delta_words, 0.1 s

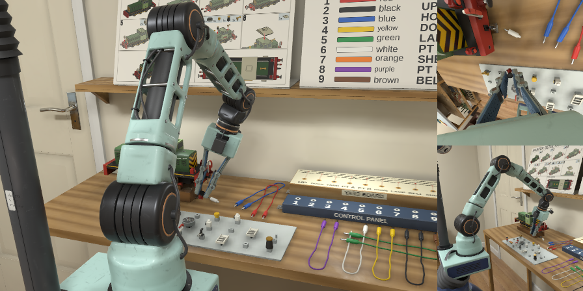R -68 496 1151, -39 92 -1, 91 38 -19, 15. Base. Camera 1376, -2 31 95, 100 5 0

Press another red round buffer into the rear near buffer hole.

R right 5 up 1 away 7 tipaway 8 ccw 6 tipleft 3 close 15
